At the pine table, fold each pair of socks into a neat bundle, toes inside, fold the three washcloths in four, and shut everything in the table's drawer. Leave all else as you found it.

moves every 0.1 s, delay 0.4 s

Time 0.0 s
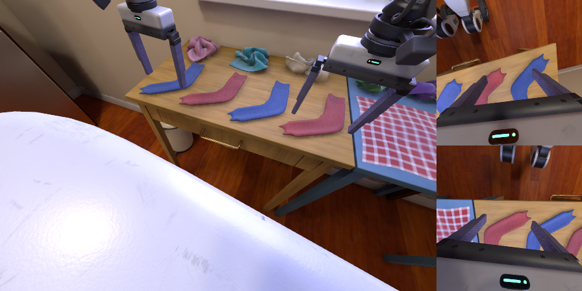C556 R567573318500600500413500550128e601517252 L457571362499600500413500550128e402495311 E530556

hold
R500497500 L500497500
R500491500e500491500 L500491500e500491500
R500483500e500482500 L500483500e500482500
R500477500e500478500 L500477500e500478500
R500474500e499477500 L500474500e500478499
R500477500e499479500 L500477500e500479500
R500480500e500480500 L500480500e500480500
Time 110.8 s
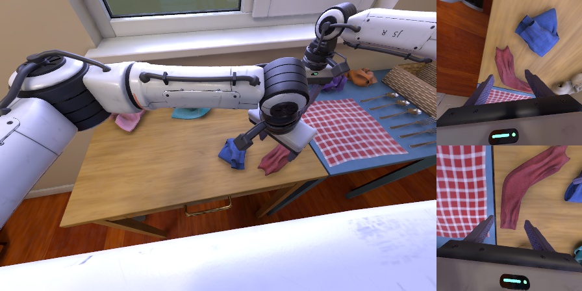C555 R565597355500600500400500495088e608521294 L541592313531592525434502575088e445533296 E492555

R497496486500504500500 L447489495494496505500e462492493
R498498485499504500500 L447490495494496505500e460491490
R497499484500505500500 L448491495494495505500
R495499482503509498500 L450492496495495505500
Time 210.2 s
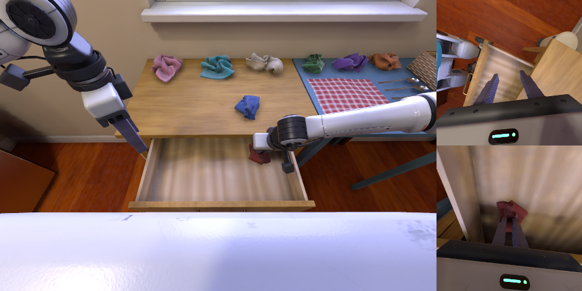C558 R543634327500594534400500500016e607536288 L445584306500600497444503583061e379533277 E500558

R500505500
R500506500
R500506500e496499503
R500506499e496499503
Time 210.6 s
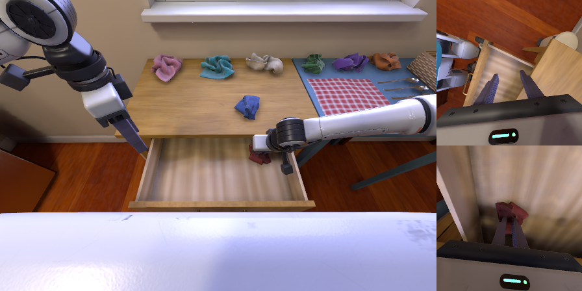C558 R543636327500594534400500500016e607538288 L445584306500600497444503583061e379533277 E500558

R500500500e501503499
Re502504498
R501502499
hold
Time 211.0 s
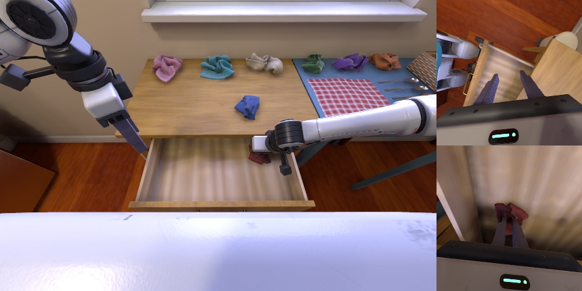C558 R542638328500594535400500500016e606538289 L445584306500600497444503583061e379533277 E500558

hold
hold
R501495497
R501488495499501500500
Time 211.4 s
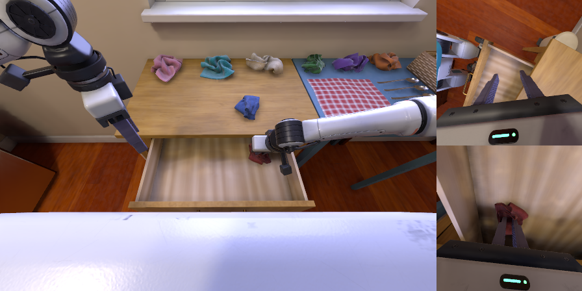C558 R542637327500594535400500500016e607538288 L445584306500600497444503583061e379533277 E500558

R500483495
R500480495
R500478494
R500479494
R500482495
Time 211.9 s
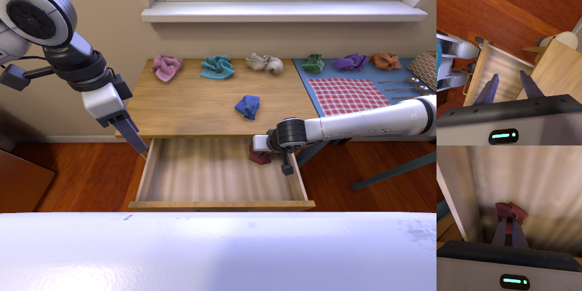C558 R543635326500594534400500501016e608537288 L445584306500600497444503583061e379533277 E500558

R501485495
R500492497
hold
R500500501
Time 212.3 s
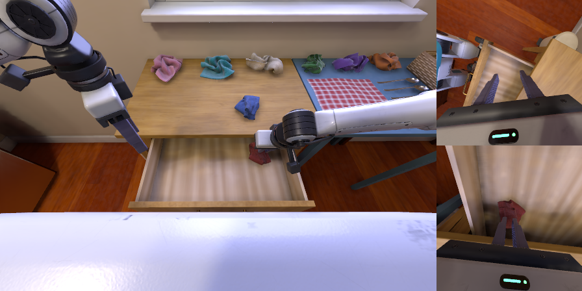C558 R543626324500594534400500501016e610533286 L445584306500600497444503583061e379533277 E500558

hold
hold
R498490500500500500509
R496479500500500500522
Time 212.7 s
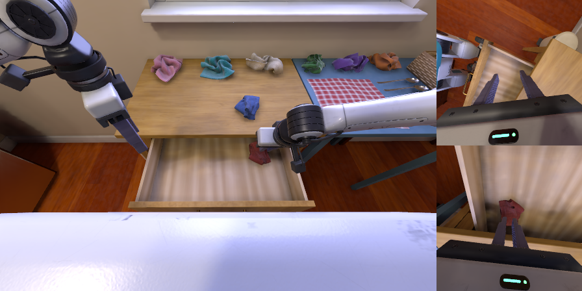C558 R543622322500594534400500501016e611531285 L445584306500600497444503583061e379533277 E500558

R495472501
R495471503500500500537e498481500
R494471504
R493472505500500499514
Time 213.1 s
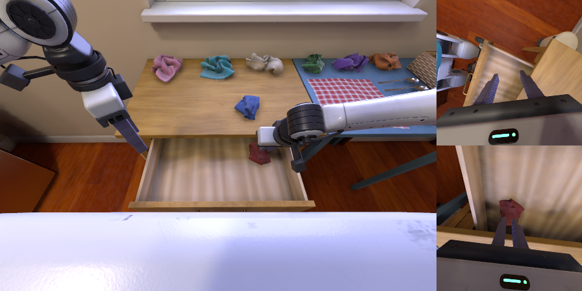C558 R542620323500594534400500501016e611530285 L445584306500600497444503583061e379533277 E500558

R493476508500502500500
R493481512500504501512
R492485520500507501500
R491486528500510502512
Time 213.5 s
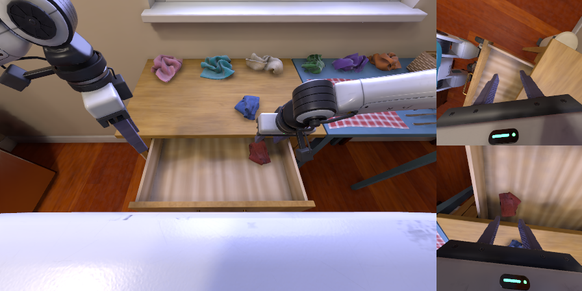C558 R540608324500594534400500501053e610523285 L445584306500600497444503583061e379533277 E500558

R491488535500511502500
R492490541500510502511
R493492543500510502500
R494494542501510502510
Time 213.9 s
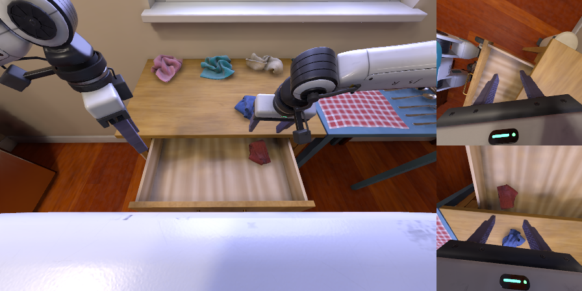C558 R537598329502594534400499507079e606518287 L445584306500600497444503583061e379533277 E500558

R496496537501509501500
R498499533501507501506
R500505529e486504507
R500511524501501501504e488505506
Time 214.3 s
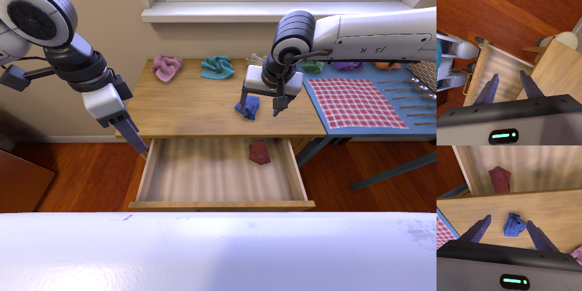C558 R533594347504594533403496523102e598518293 L445584306500600497444503583061e379533277 E500558

R500514520501500500500
R500514516
R500508509
R500502503
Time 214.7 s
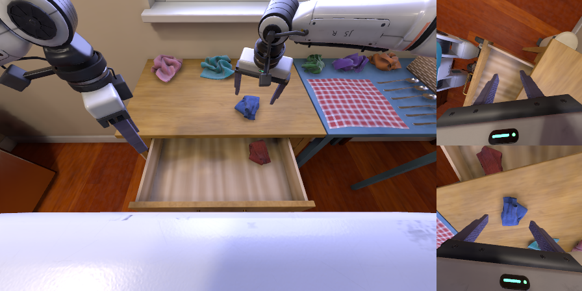C558 R532594362506594532406495533118e589519298 L445584306500600497444503583061e379533277 E500558

hold
hold
R498505499
R495510498
